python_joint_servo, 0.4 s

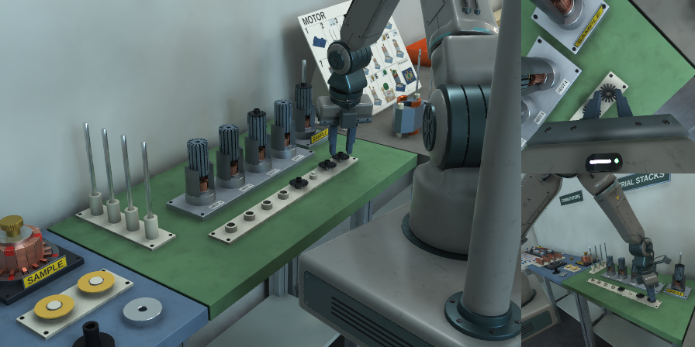R joints 41 44 17 107 -34 23 34, 531 -253 819, 15 -10 -98, -55 -84 0, 26. Torso joints 521. Camera -406 765 1407, 69 -58 -43, -65 -76 -1
arm.servo_j([0.714, 0.776, 0.295, 1.865, -0.585, 0.401, 0.587])
arm.gripper.move(0.026)
torso.move(0.521)

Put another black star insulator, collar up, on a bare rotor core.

arm.servo_j([0.706, 0.790, 0.285, 1.862, -0.590, 0.390, 0.593])
